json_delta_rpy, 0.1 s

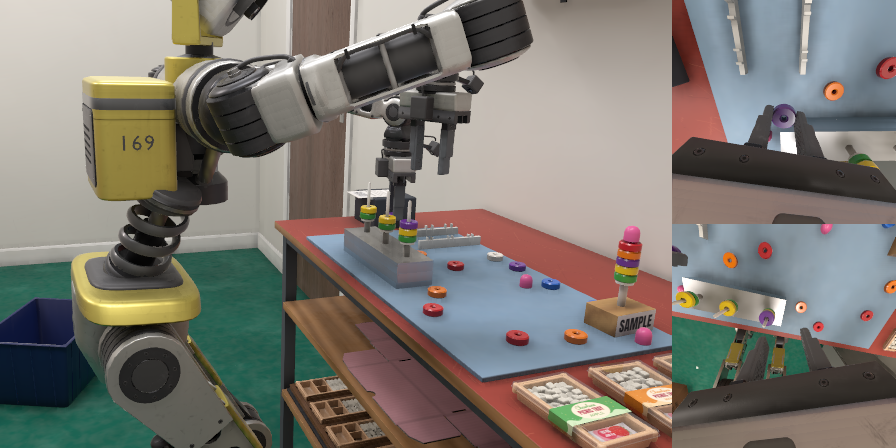R 397 -106 222, 0 0 -100, 36 -93 0, 44. L 476 122 83, 0 -1 -100, -31 -95 1, 29. Base. Camera -208 -993 386, 43 87 -25, 90 -43 4

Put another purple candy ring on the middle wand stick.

{"right": {"position": {"x": 5.5, "y": -20.0, "z": -11.3}}, "left": {"position": {"x": -5.8, "y": -7.2, "z": 9.2}, "rotation": {"roll": 0.0, "pitch": -0.1, "yaw": -0.8}, "grip": 0.22}}
